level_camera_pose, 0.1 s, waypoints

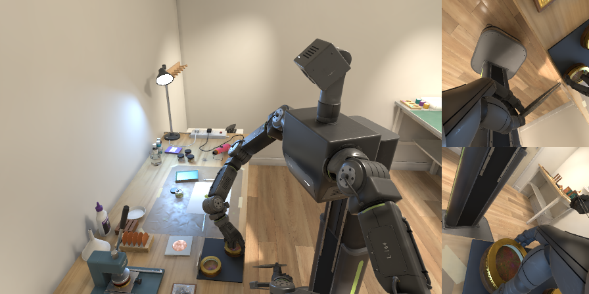R 32 902 851, 0 100 0, 77 0 -64, 77, tips 13 -6 104, 20 83 105, 5 83 105, -8 33 55, -18 33 50. L 167 782 640, 11 0 99, -17 -99 2, 2, tips 12 -32 105, 20 -47 105, 5 -46 105, -8 -34 52, -18 -33 47. Base. Camera 1693, -1 46 89, 100 3 0
R508726463500600500577500436077t500500500i500500500m500500500r500500500l500500500 L542696410511500599483401502002t500500500i500500500m500500500r500500500l500500500 B500500500

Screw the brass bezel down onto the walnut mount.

R508727463500600500554500416060t502548495i498475500m499477498r500500497l501500497 L542696410512501599483402503000t500496499i500502499m500501500 B500501500
